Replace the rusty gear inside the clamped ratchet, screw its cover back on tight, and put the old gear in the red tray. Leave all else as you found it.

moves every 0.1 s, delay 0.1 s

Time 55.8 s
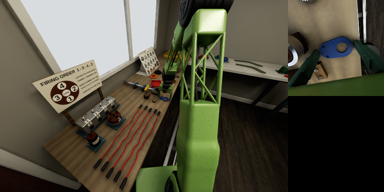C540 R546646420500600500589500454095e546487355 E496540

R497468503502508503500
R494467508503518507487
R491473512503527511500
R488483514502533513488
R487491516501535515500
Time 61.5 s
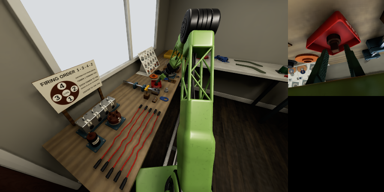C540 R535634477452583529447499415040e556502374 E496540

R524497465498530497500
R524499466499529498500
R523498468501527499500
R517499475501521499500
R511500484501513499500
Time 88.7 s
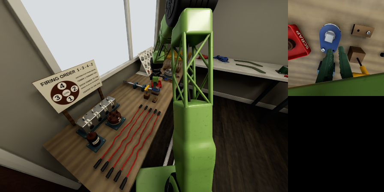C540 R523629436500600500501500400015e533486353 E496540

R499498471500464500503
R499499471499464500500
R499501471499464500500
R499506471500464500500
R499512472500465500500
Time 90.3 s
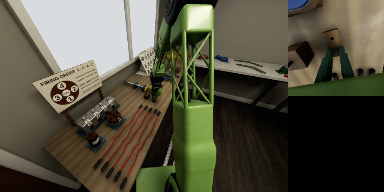C540 R522646411499600500589500454017e532484350 E496540

hold
R500499500
R500495500500500500497
R500489500
R500483500
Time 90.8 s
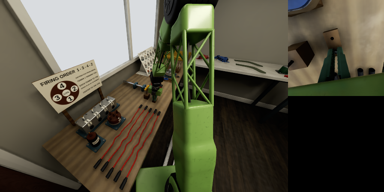C540 R522645411499600500589500454009e532484349 E496540

R500480503500497500500
R499481511500484500500
R499485519500472500500
R498489522500466500500
R498493523500464500500
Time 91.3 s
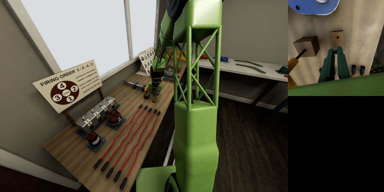C540 R522635415499600500597500475009e533481344 E496540

R498496524501464500500
R498496524501464500500
R498495523500464499500
R498496523500464499500
R498496524500464500500
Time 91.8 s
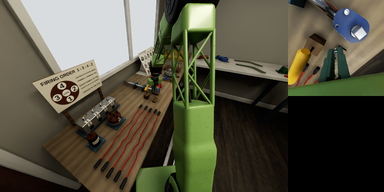C540 R521632428500600500590500543009e532484350 E496540

R498496523500465500500
R499499520500470500500
R499502516501476500500
R499503509501486500500
hold
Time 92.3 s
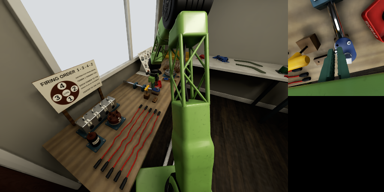C540 R520631440500600500550500587009e531488356 E496540

hold
hold
R501501500
R501502500
R501505500
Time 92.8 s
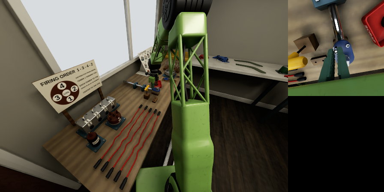C540 R520632440500600500546499589009e531489357 E496540

R500508500
R500509500
R500507500
R500504500
R500502500499503500500
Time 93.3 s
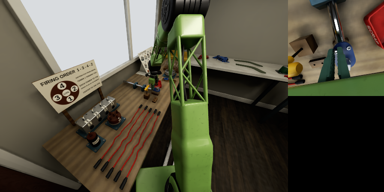C540 R520635440500600501546499589009e531490359 E496540

R500502500499516500500
R500502500500531500500
R500501500500539500500
R500501500500540500500
R499501500500540500500
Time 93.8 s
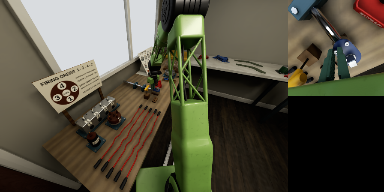C540 R520635440500600500582500558009e531490359 E496540

R499501500500539500500
R500501500500539500500
R500501500500540500500
R500501500500539500500
R500501500500539500500
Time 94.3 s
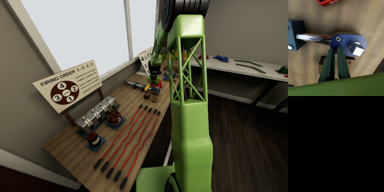C540 R520635440500600500599500486009e531490359 E496540

R500501500500539500500
R500501500500539500500
R500501500500539500500
R500501501500539500500
R500501501500539500500
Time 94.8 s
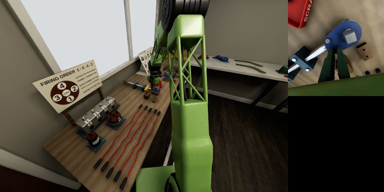C540 R520635440500600500562500422009e531490359 E496540

R500501501500540500500
R500501501500540499500
R500501501500539499500
R500501501501539500500
R500501501501539500500
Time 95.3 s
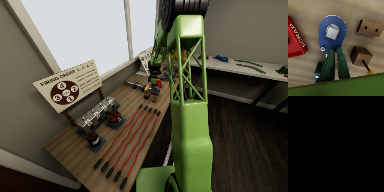C540 R520635440500600500491500400009e531491359 E496540

R500501500500534500500
R500501500500519500500
hold
hold
R500501500500500500506
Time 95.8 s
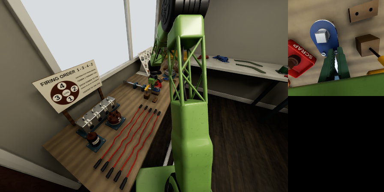C540 R520635440500600500453500412009e531490359 E496540

hold
R500501500500499500500
hold
hold
R499501497
R498501494
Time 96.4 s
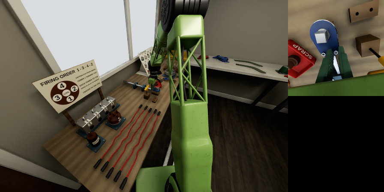C540 R520636440500600500454500411015e531491359 E496540

R502501493
R510501493
R512500497
R508500503
R500500508
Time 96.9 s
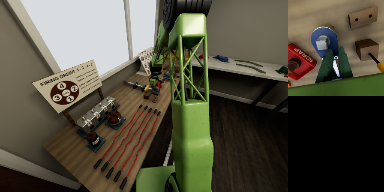C540 R522636438500600500454500411015e532490358 E496540

R493500511
R487500510
R484500509
R487500504
R492500497
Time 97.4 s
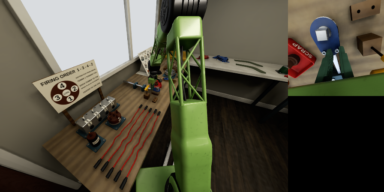C540 R518636442500600499454500411016e530492361 E496540

R500500491
R507500489
R513501490
R516500491
R513500496
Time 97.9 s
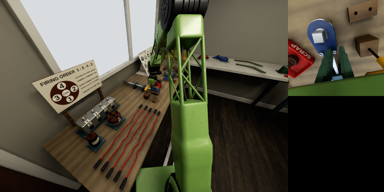C540 R519636439500600501454501411017e531490359 E496540

R508500503
R500500509
R493500511
R486500510
R484501509
